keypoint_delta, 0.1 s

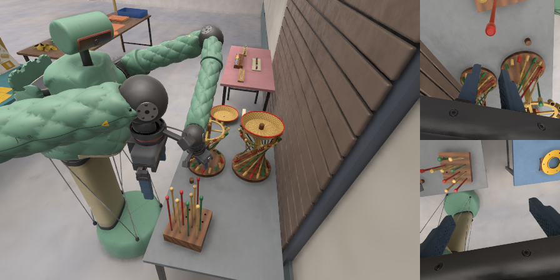R -110 422 348, 0 100 0, -8 0 -100, 110. L 7 728 666, 19 96 21, -73 0 68, 28. Base. Camera 1868, 4 66 75, 100 -5 0

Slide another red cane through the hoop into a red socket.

R500500500 L483514463504496509507496512 B500500500
